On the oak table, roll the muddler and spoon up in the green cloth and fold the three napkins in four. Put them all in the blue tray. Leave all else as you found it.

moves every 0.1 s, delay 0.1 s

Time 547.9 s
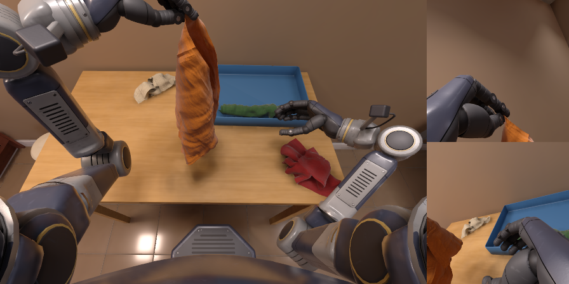C560 R547606327409543500500500600050t515514624i521579625m504580626r487579622l473581609e554632254 L489541332574558533463576447000t515452623i525449626m503454624r488454622l472451610e435608299 E500560

hold
hold
hold
hold
hold
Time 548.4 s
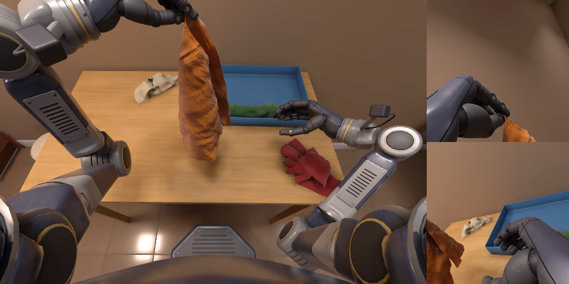C560 R547606327409543500500500600050t515514624i521579625m504580626r487579622l473581609e554632254 L489541332574558533463576447000t515452623i525449626m503454624r488454622l472451610e435608299 E500560

hold
hold
hold
hold
R495503502500500501500m500499500
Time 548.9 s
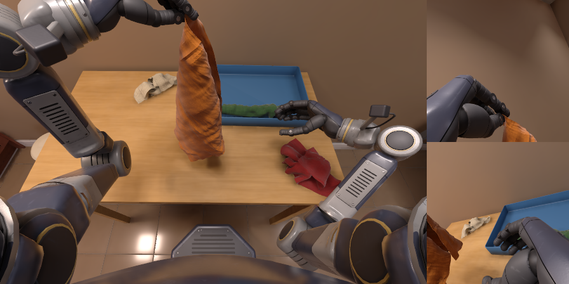C560 R547606327409543500500500600050t515514624i521579625m504580626r487579622l473581609e554632254 L489541332574558533463576447000t515452623i525449626m503454624r488454622l472451610e435608299 E500560

R489506505500500502500t500502500i500499500
R484510508500500503500t500501500
R480512510500500504500r500499500l500499500
R478513512500500504500i500499500m500499500
R478514513500500504500t500501500
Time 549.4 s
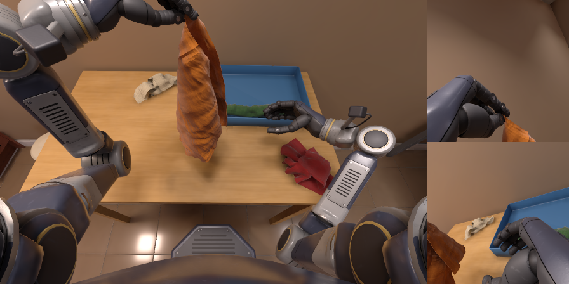C560 R539611332407537500500500600048t515515624i521578625m504579626r487579622l473581609e552632250 L489541332574558533463576447000t515452623i525449626m503454624r488454622l472451610e435608299 E500560

R479513512500500504500i500499500r500499500
R481511510500501504500l500499500
R485508507i500499500m500499500
R490505504501500501500
R496503501
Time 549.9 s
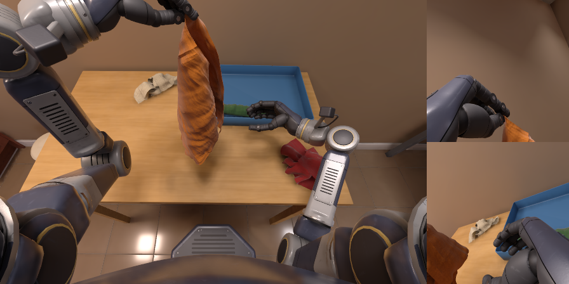C560 R529617338405532500500500600046t515516624i521577625m504577625r487578622l473580609e551632245 L489541332574558533463576447000t515452623i525449626m503454624r488454622l472451610e435608299 E500560

hold
hold
hold
hold
hold
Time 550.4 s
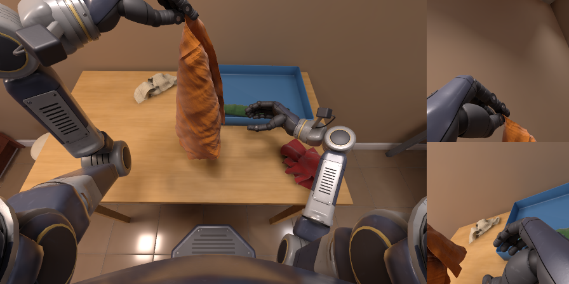C560 R529617338405532500500500600046t515516624i521577625m504577625r487578622l473580609e551632245 L489541332574558533463576447000t515452623i525449626m503454624r488454622l472451610e435608299 E500560

hold
hold
hold
hold
hold
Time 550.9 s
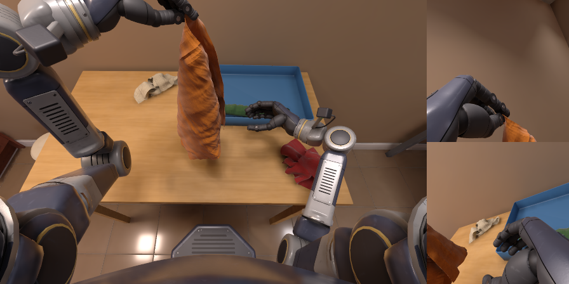C560 R529617338405532500500500600046t515516624i521577625m504577625r487578622l473580609e551632245 L489541332574558533463576447000t515452623i525449626m503454624r488454622l472451610e435608299 E500560

hold
hold
hold
hold
hold
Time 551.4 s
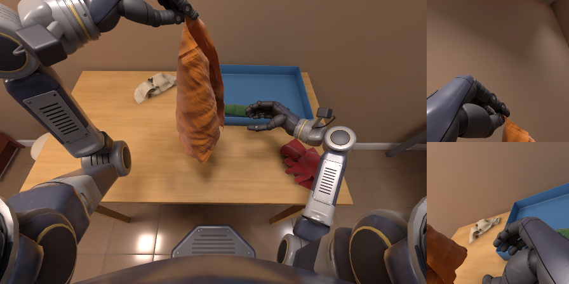C560 R529617338405532500500500600046t515516624i521577625m504577625r487578622l473580609e551632245 L489541332574558533463576447000t515452623i525449626m503454624r488454622l472451610e435608299 E500560

hold
hold
hold
hold
hold
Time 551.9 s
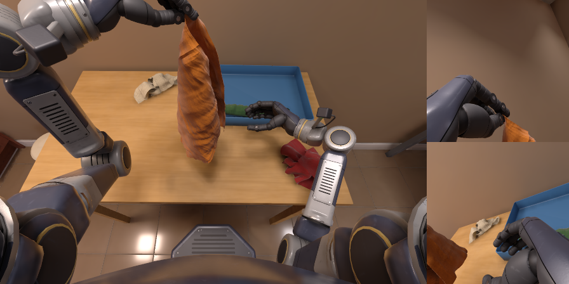C560 R529617338405532500500500600046t515516624i521577625m504577625r487578622l473580609e551632245 L489541332574558533463576447000t515452623i525449626m503454624r488454622l472451610e435608299 E500560

hold
hold
hold
hold
hold
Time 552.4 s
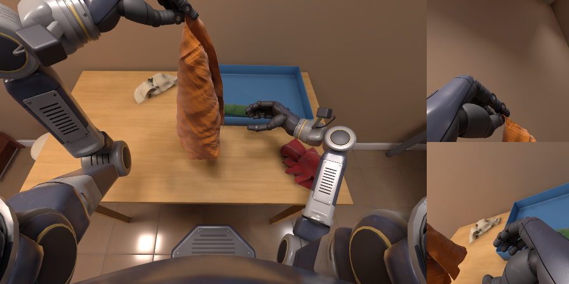C560 R529617338405532500500500600046t515516624i521577625m504577625r487578622l473580609e551632245 L489541332574558533463576447000t515452623i525449626m503454624r488454622l472451610e435608299 E500560

hold
hold
hold
hold
hold
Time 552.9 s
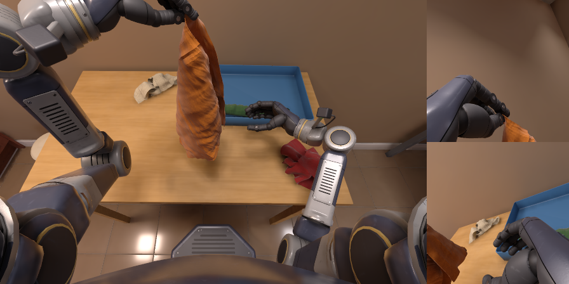C560 R529617338405532500500500600046t515516624i521577625m504577625r487578622l473580609e551632245 L489541332574558533463576447000t515452623i525449626m503454624r488454622l472451610e435608299 E500560

hold
hold
hold
hold
hold
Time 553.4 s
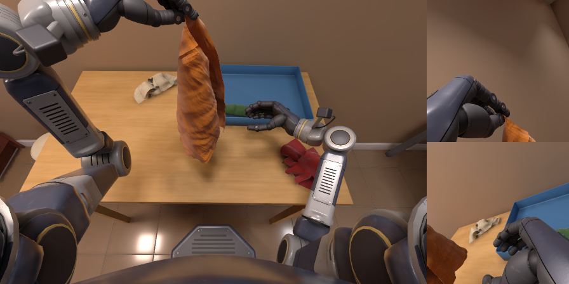C560 R529617338405532500500500600046t515516624i521577625m504577625r487578622l473580609e551632245 L489541332574558533463576447000t515452623i525449626m503454624r488454622l472451610e435608299 E500560

hold
hold
hold
hold
hold
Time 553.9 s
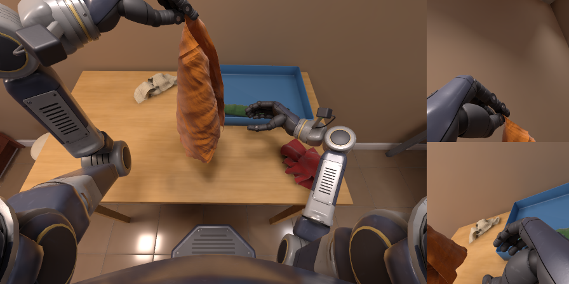C560 R529617338405532500500500600046t515516624i521577625m504577625r487578622l473580609e551632245 L489541332574558533463576447000t515452623i525449626m503454624r488454622l472451610e435608299 E500560

hold
hold
hold
hold
hold
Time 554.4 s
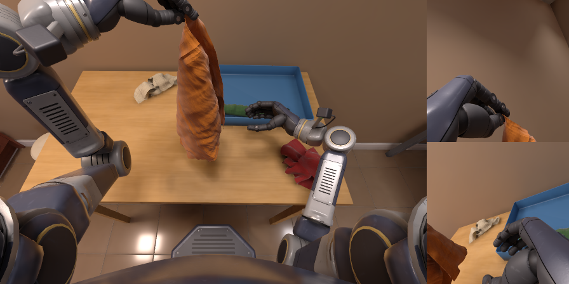C560 R529617338405532500500500600046t515516624i521577625m504577625r487578622l473580609e551632245 L489541332574558533463576447000t515452623i525449626m503454624r488454622l472451610e435608299 E500560

hold
hold
hold
hold
hold
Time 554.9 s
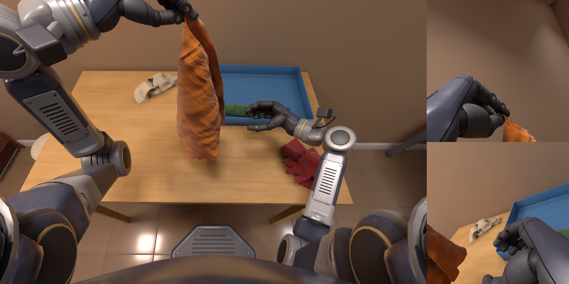C560 R529617338405532500500500600046t515516624i521577625m504577625r487578622l473580609e551632245 L489541332574558533463576447000t515452623i525449626m503454624r488454622l472451610e435608299 E500560

hold
hold
hold
hold
hold
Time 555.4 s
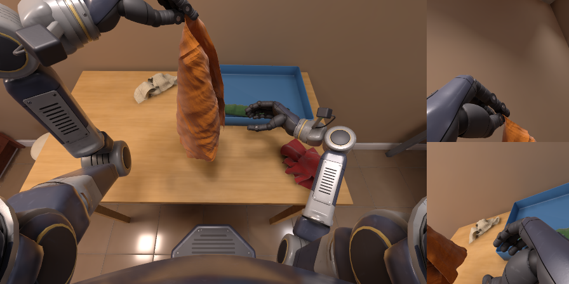C560 R529617338405532500500500600046t515516624i521577625m504577625r487578622l473580609e551632245 L489541332574558533463576447000t515452623i525449626m503454624r488454622l472451610e435608299 E500560

hold
hold
hold
hold
hold
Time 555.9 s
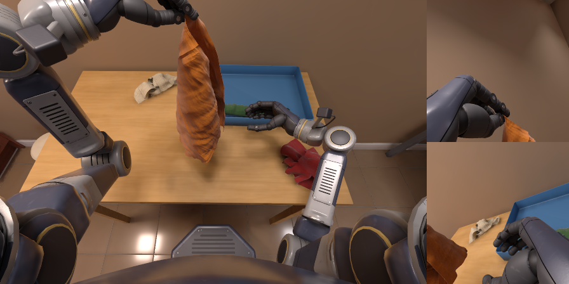C560 R529617338405532500500500600046t515516624i521577625m504577625r487578622l473580609e551632245 L489541332574558533463576447000t515452623i525449626m503454624r488454622l472451610e435608299 E500560

hold
R498497494500504501500t500502500i500498500m500498500r500498500l500498500
R495496489500508501500t500505500r500495500l500496500
R493495486500512501500t500503500i500497500m500497500r500496500l500497500
R492494484500514502500t500505499i500497499r500495500l500496500
R491493482500515502500t501513498i500492499m500495499
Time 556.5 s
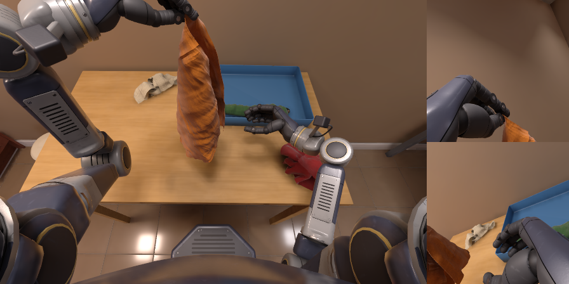C560 R527616334406530514514500599040t515520624i521574625m504575625r487574622l473576609e550632235 L489541332574558533463576447000t515452623i525449626m503454624r488454622l472451610e435608298 E500560

R490493481501516501500t500504500i500496500m500495500r500496500l500496500
R489493482501516501500i500497501
R488494483501516502500t500502500i500499500m500498500r500497500l500496500
R488494484501514502500t501513497i500494499m500496499
R489494487501512501500t500501500i500499500m500499500
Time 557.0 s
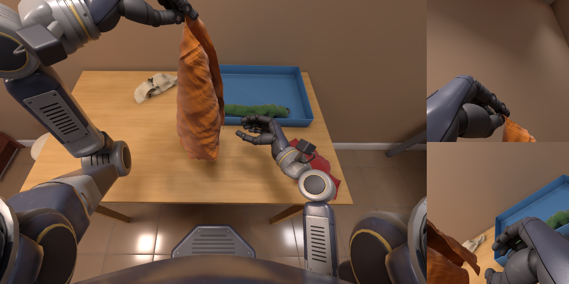C560 R521612326413527541543500590027t515527624i521569625m504569625r487569622l473571609e548622208 L489541332574558533463576447000t515452623i525449626m503454624r488454622l472451610e435608299 E500560

R490496491501510501500t500504499i500496499m500497499
R490498494500507501500t499493502i500501501m500500501e491488486
R490499498500504501500e491494495
R490500501500502500500i500502501
R490502504
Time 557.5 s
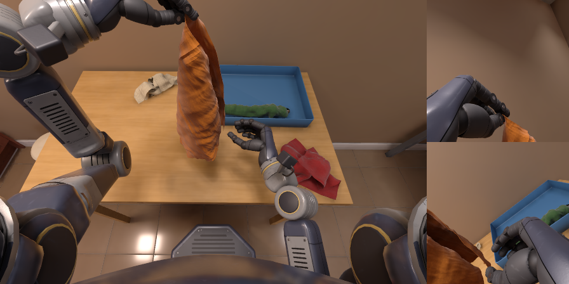C560 R515611323420526554555500583024t515528624i521567626m504567626r487568622l473570609e543614197 L489541332574558533463576447000t515452623i525449626m503454624r488454622l472451610e435609299 E500560

R489503506500501500500
R489504508
R490504508
R491503507501501500500
R493503507e495505508
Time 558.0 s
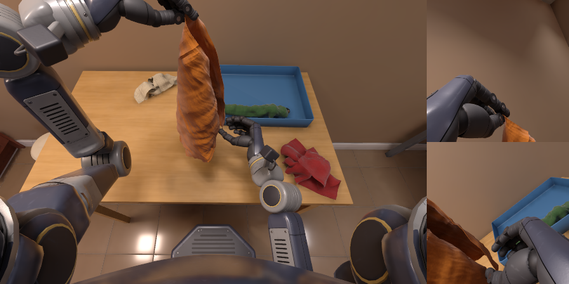C560 R509613328420526555557500582025t515527624i521567626m504567626r487568622l473570609e537616201 L489541332574558533463576447000t515452623i525449626m503454624r488454622l472451610e435609299 E500560

R495503505e498505507
R497501503e498502505
Re498501502
R500500499
hold
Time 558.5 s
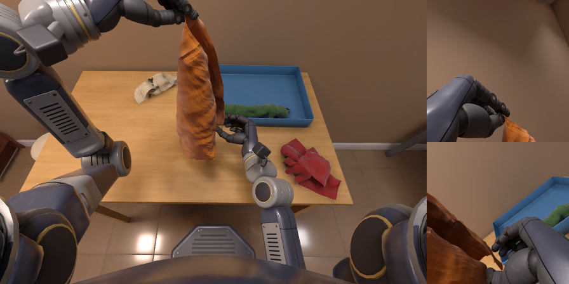C560 R507614330421526555557499582025t515527624i521567626m504567626r487568622l473570609e535617203 L489541332574558533463576447000t515452623i525449626m503454624r488454622l472451610e435608299 E500560

hold
hold
hold
hold
hold
hold
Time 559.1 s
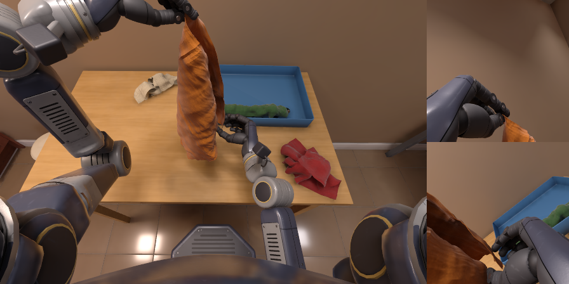C560 R507614330421526555557499582025t515527624i521567626m504567626r487568622l473570609e535617203 L489541332574558533463576447000t515452623i525449626m503454624r488454622l472451610e435608299 E500560

hold
hold
hold
hold
hold
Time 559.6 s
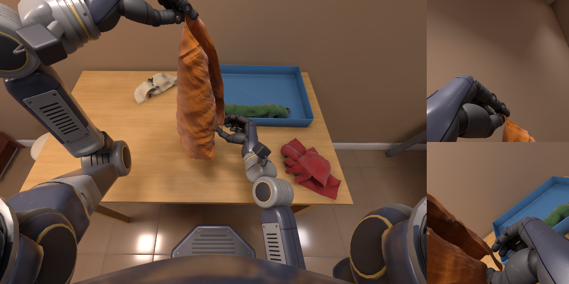C560 R507614330421526555557499582025t515527624i521567626m504567626r487568622l473570609e535617203 L489541332574558533463576447000t515452623i525449626m503454624r488454622l472451610e435608299 E500560

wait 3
Rt500502500i500499500m500499500r500495500l499495500
Rt501507499i500496499m500498499r500493500l499493500
Rt500504500i500495500m500495500r500496500l500497500
Rt501506498i500496499m500497499r500496500l500496500
Rt501514496i500493498m500495499r500497500l500497500
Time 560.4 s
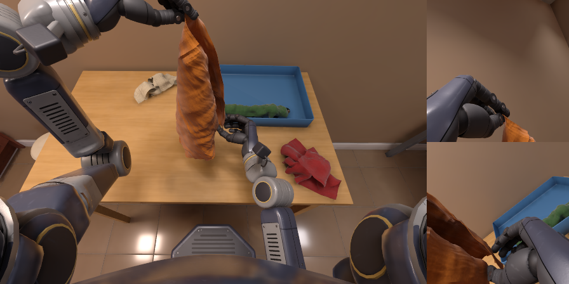C560 R507614330421526555557499582018t515531624i521564625m504565625r487562622l472565609e535617203 L489541332574558533463576447000t515452623i525449626m503454624r488454622l472451610e435608299 E500560

Rt500504499i500498499m500499499r500496500l500495500
Rt501509497i500495499m500497499l500497500
Rt501515494i500491497m500495498r500498500
Rt502519492i500489496m501494498
Rr500499500l500499500
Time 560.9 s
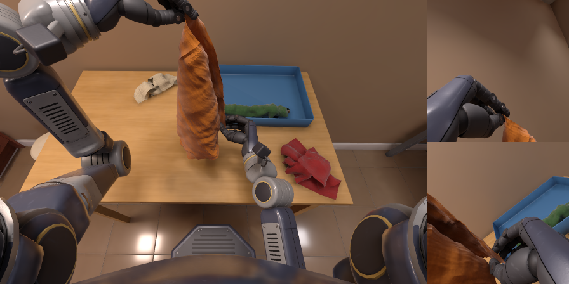C560 R507614330421526555557499582000t516543620i521557623m504560624r487558622l472560609e535617203 L489541332574558533463576447000t515452623i525449626m503454624r488454622l472451610e435608299 E500560

Rt502514494i499490497m500497500r500498500l500498500
Rm500497500
Rt502514493i499488496m500496499r500498500l500498500
Rt502515493i499487496m500496499r500497500l500497500
R502499499499499500500m500496499 L500500499
